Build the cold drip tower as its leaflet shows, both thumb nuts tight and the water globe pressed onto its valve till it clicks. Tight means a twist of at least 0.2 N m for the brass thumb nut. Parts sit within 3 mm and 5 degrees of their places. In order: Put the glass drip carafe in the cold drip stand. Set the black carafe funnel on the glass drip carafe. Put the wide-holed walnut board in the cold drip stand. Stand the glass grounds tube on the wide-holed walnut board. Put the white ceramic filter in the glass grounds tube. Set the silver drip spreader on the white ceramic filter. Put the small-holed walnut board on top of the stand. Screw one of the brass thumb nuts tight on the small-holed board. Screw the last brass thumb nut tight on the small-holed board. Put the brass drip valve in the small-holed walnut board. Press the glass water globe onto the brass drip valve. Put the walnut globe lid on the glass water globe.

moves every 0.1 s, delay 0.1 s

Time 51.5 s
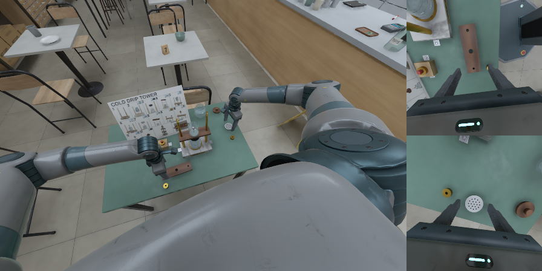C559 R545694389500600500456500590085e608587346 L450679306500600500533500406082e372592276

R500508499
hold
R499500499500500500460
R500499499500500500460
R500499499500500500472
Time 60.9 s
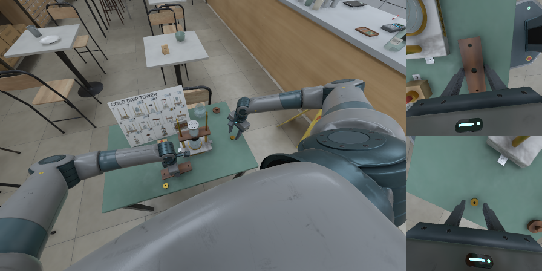C559 R550690367500600500441500581054e619581340 L461699311500600500533500406057e386605280

L499498499
L499490499e498493504
L500479499e496487507
L501461500
L502444501
L504432503
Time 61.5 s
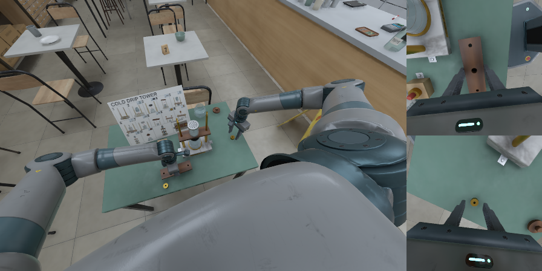C559 R550690367500600500441500581054e619581340 L461694311500600500533500406058e385602281

L506426505
L509424508
L511423510499501500500
L514424513e508454528
L517425516500502500500
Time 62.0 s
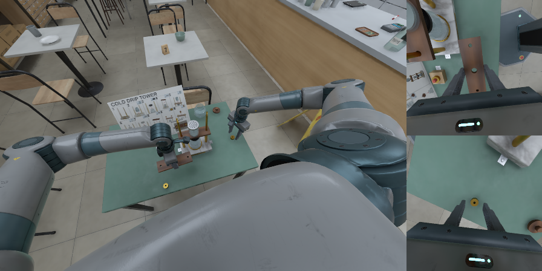C559 R550690367500600500441500581054e619581340 L464666314500600500533500406058e383588288

L520427519
L523428522500502500500
L525430525
L528432527500502500500
L531435530
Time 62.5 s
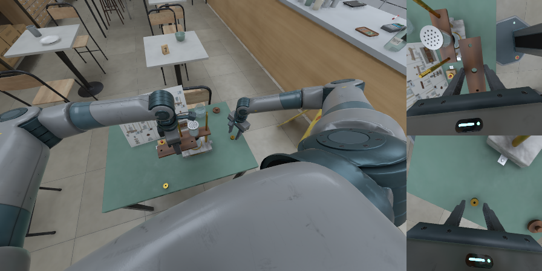C559 R550690367500600500441500581054e619581340 L471638322500600500531500405058e389571300

L534439533500502500500
L538444536500502500500
L538453537500502500500
L532472530501502500500
L522490520
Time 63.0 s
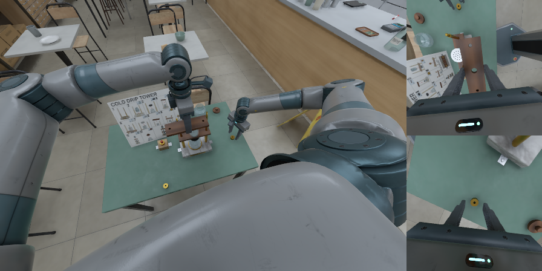C559 R550690367500600500441500581054e619581340 L485615336500600499529499404058e404555310

L511500511
hold
hold
L500500499
hold
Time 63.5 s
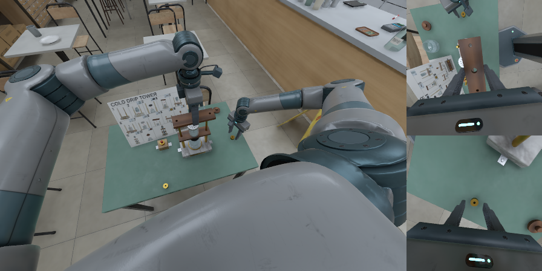C559 R550690367500600500441500581054e619581340 L490613341500600500528500404058e411554312

hold
hold
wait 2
L498499497
hold
hold
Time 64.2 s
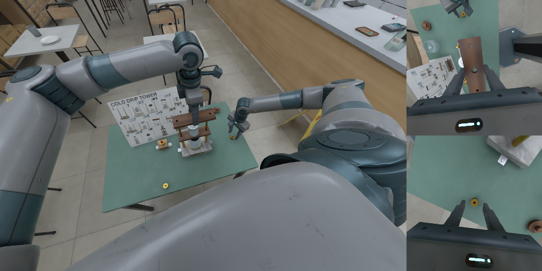C559 R550690367500600500441500581054e619581340 L490613341500600500528500404058e411554312

hold
hold
L499499504
L497501511
L494503521
L492507528
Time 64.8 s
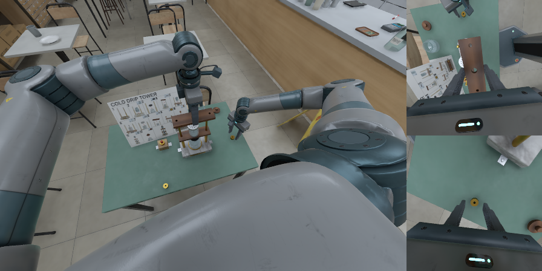C559 R550690367500600500441500581054e619581340 L490613342500600500527500404058e411554312

L493512526
L494517519
L497518510
L498517504
L499517500
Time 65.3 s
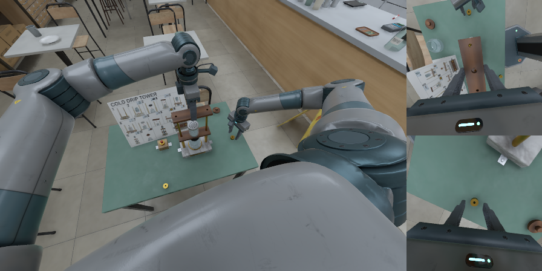C559 R550690367500600500441500581054e619581340 L487618351500600500528500404058e412556312

L499519499
L500519499
L500515499
hold
L499503498
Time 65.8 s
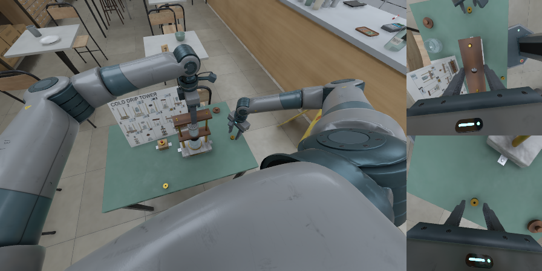C559 R550690367500600500441500581054e619581340 L487626352500600500528500404058e412561312

L499501498
hold
hold
R499502499 L499501498500500500514
R499507499
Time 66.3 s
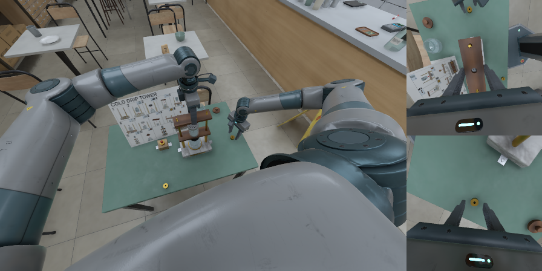C559 R550690367500600500441500581054e619581340 L487626352500600500528500404060e412561312

R499514499
R500520499
R500520499
R500516499
R499510499
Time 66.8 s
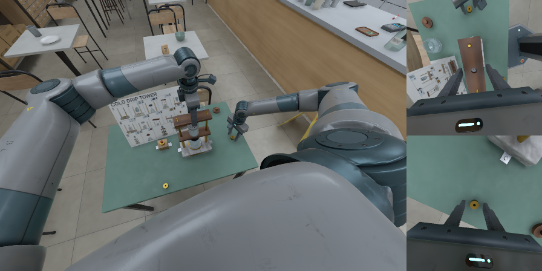C559 R550697367500600499441500581054e617584340 L487627352500600500528500404072e412562312

hold
R500501499
R500499499501500500460
R500499499501500500460
R500499499500500500462
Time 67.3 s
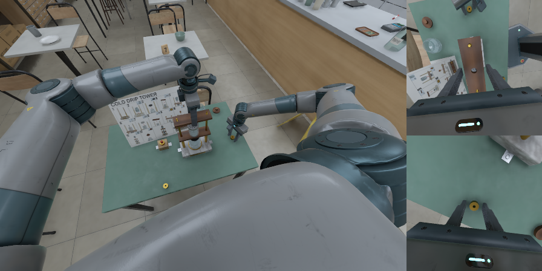C559 R550699367500600500441500581033e616586340 L487627352500600500528500404072e412562312

hold
R500498499 L500498499
R499491499 L500491499
R498482499 L500483496
R494465498501498500500 L500474482500499500500e494483500
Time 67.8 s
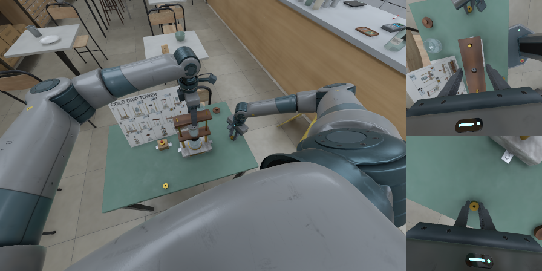C559 R550698367500600500441500581027e617585340 L487626352500600500528500404072e412561312

R490450497500495500500 L500470466500498500497
R484438496500493500500 L498478448500497500500
R481433495500492499500e502474509 L495490437500495500495
R478431495500491499500 L490507432499494500500
R477431495500490499500 L485520433499492500497
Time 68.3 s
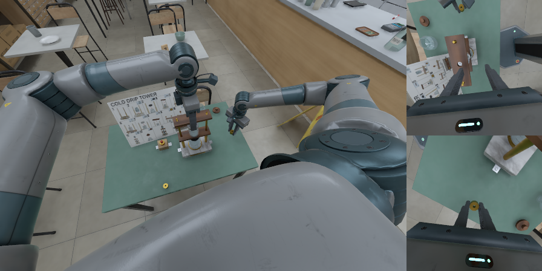C559 R545677366500600500435499576027e619578341 L487618337500600501531501405065e407556311

R476432495499489500500 L479533438498491500500
R475432494499488500500 L475541444499491500497
R473432494499488500500 L471548452499490500500
R472432493500487500500 L468552460499490500500
R470432494500487500500 L466556467499490500500
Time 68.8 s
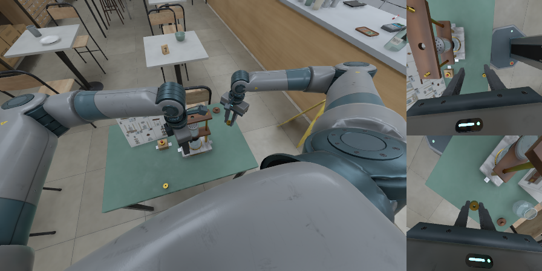C559 R535651365500600500425500566027e617570345 L478632315500600501543501410059e396566304

R469433493500486499500 L465558472499490500495
R468434493500486499500 L464559474499490500500
R466435493500485499500e468480525 L464560476500490500500
R463437492500484500500e462477526 L465560476500491500500
R460441491500482500500 L466561475500491500500
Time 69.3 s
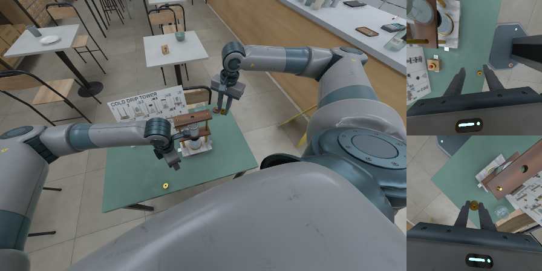C559 R523625363500600500414500550027e609563353 L465655305500600500555500416054e383582291

R456451491500480500500 L468561474500491500500
R455464491500480500500 L469560472500491500500
R463483492500484500500 L471558470501491500500
R475498494500489500500 L474555468501492500500
R487504496 L480545472501494500500
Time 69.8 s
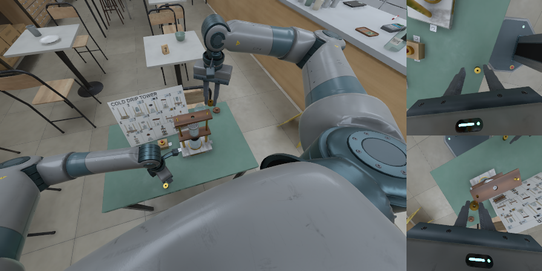C559 R508610360500600500404500528027e592557363 L453679295500600500564500424054e374596274

L486533478500496500500
L492519486
hold
hold
hold
